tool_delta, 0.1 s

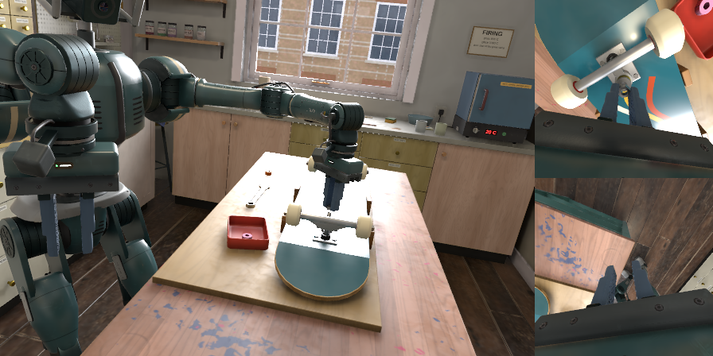R -214 254 431, 0 100 0, -93 0 -37, 26. L 187 349 874, -1 100 1, -56 -1 83, 16. Base. Camera 492, 3 32 95, 100 -10 0

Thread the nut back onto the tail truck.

R500500500 L500500506500500500484 B500500500
